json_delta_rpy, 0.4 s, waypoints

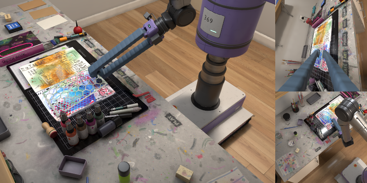R 745 -76 824, 75 -34 -57, -61 0 -80, 16. Camera 1107 657 1506, -44 -56 -70, -79 61 0

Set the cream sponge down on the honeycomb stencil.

{"arm": {"position": {"x": -29.3, "y": -0.4, "z": 2.6}, "rotation": {"roll": 0.0, "pitch": 0.1, "yaw": 0.0}}}
